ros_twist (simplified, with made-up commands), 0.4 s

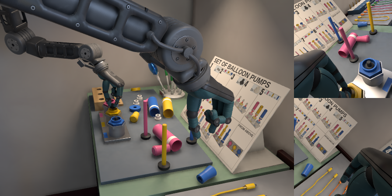R 524 -490 1014, -1 1 -100, 96 27 -1, 14, tips 15 26 124, 15 68 125, 7 43 74, -10 40 66. L 400 28 871, -10 -15 -98, -85 52 1, 1, tips 15 -35 124, 16 -57 125, 7 -45 63, -10 -43 56. Base. Camera 282 -913 1285, 25 89 -38, 96 -27 -1

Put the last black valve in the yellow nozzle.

right_twist: {linear: {x: 0.000, y: 0.000, z: 0.000}, angular: {x: 0.00, y: 0.00, z: 0.00}}
right_gripper: {position: 0.014}
right_thumb: {thumb_x: 0.000, thumb_y: 0.000, thumb_z: 0.000}
right_index: {index_x: 0.000, index_y: 0.000, index_z: 0.000}
right_middle: {middle_x: 0.000, middle_y: 0.000, middle_z: 0.000}
right_ring: {ring_x: 0.000, ring_y: 0.000, ring_z: 0.000}
left_twist: {linear: {x: 0.001, y: 0.000, z: -0.021}, angular: {x: 0.01, y: 0.01, z: 0.00}}
left_gripper: {position: 0.000}
left_thumb: {thumb_x: 0.000, thumb_y: 0.000, thumb_z: 0.000}
left_index: {index_x: 0.000, index_y: 0.000, index_z: 0.000}
left_middle: {middle_x: 0.000, middle_y: 0.000, middle_z: 0.000}
left_ring: {ring_x: 0.000, ring_y: 0.000, ring_z: 0.000}
cmd_vel: {linear: {x: 0.000, y: 0.000}, angular: {z: 0.000}}
